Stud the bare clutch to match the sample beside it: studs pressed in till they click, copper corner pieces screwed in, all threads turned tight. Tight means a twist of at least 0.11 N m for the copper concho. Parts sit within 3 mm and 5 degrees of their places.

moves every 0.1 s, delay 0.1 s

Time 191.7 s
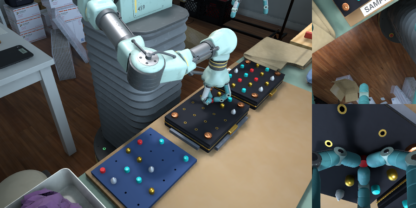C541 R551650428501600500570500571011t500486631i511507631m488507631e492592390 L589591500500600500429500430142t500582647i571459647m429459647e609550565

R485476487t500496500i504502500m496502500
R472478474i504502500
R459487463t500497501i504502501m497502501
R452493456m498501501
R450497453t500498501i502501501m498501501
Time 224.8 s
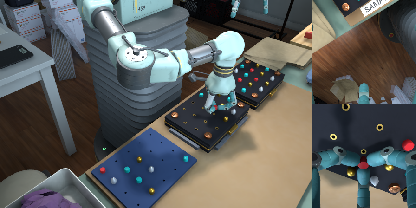C541 R550647411500600500570500571012t500486632i512506632m488507632e485587385 L589591500500600500429500430142t500582647i571459647m429459647e609550565

R499511500t500504498
R499508500
Ri494498497
hold
hold
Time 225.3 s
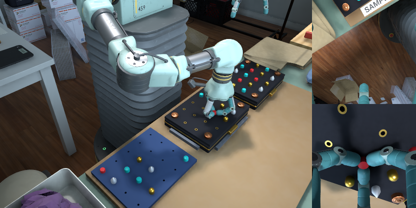C541 R550651411500600500570500571011t500486632i512506632m488506632e484589386 L589591500500600500429500430142t500582647i571459647m429459647e609550565

hold
Rt500503498i496498497m504497497
Rt500501499i498499499m502499499
Rt500499500i501500500m499500500
Rt500498500i502501500m498501500
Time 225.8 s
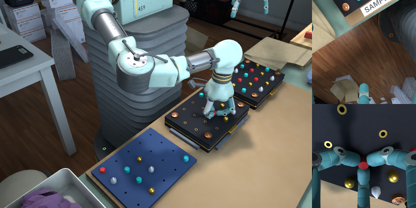C541 R550651411500600500570500571014t500484632i513507632m487507632e484589386 L589591500500600500429500430142t500582647i571459647m429459647e609550565

Rt500497500i502501500m498501500
Rt500498500
hold
R499496500i502501500m499501500
R499493501t500504501i497499501m503499501
R499492501t500505501i496498501m504498501
hold
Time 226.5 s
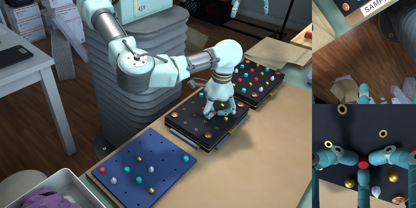C541 R550650411500600500570500571015t500484632i514507633m486508632e485589385 L589591500500600500429500430142t500582647i571459647m429459647e609550565

R498497500i495498500m505498500
Rt500503497i495497496m505497496
hold
Rt500503497i496498496
R498502500m505497496
